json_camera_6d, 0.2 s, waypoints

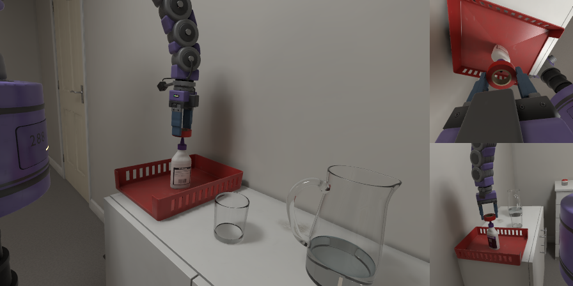R -105 -41 739, -8 97 22, -32 19 -93, 61. Camera 1134, 8 -97 -23
{"arm": {"position": [-0.105, -0.041, 0.739], "rotation": [0.945, 0.148, -0.292, -0.317, 0.187, -0.930], "gripper": 0.061}}

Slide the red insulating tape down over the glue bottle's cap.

{"arm": {"position": [-0.104, -0.035, 0.739], "rotation": [0.945, 0.148, -0.292, -0.317, 0.188, -0.930], "gripper": 0.057}}
